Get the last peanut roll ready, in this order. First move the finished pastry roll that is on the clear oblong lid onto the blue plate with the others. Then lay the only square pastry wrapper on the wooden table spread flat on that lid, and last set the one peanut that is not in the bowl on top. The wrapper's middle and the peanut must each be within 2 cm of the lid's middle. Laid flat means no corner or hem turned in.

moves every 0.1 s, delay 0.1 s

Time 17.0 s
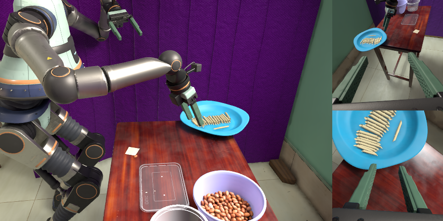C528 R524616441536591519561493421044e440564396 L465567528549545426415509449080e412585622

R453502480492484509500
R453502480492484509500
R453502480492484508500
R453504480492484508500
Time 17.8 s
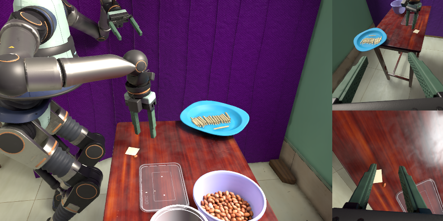C528 R484619424507600506592496460044e419553383 L465567528549545426415509449080e412585622

R481516491496492504500
R490509495498496503500
R497502499499499501500
hold
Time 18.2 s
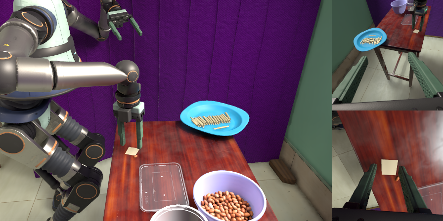C528 R475625420500600500596500473044e416552382 L465567528549545426415509449080e412585622

R501500500500500500500
hold
hold
hold
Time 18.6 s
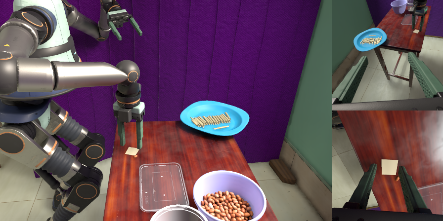C528 R476625420500600500596500473044e416552382 L465567528549545426415509449080e412585622

R500502499500499500500
R501503498500498500500
R501504497500498500500
R501505498500498500500
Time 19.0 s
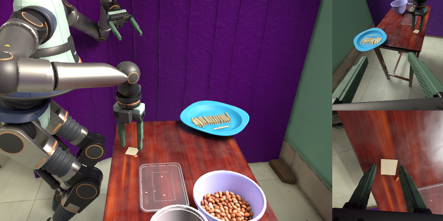C528 R476626419500600500597500475044e416552382 L465567528549545426415509449080e412585622

R501505498
R501505498500499500500
R501505499
R500505500
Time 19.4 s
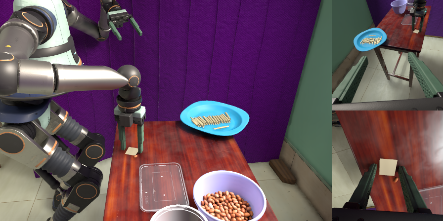C528 R476628418500600500597500476044e417553382 L465567528549545426415509449080e412585622

R500504501
R500504500
R500500500
hold
hold
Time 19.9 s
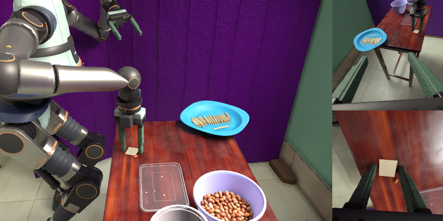C528 R476629418500600500597500477044e417553382 L465567528549545426415509449080e412585622

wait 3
R500502500
R500504500500500500484
hold
hold
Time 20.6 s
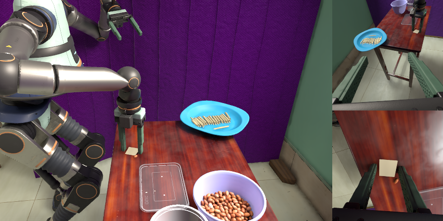C528 R476629418500600500597500477034e417553382 L465567528549545426415509449080e412585622

hold
R501504500500500500497
R501504500
R501503500500500500520
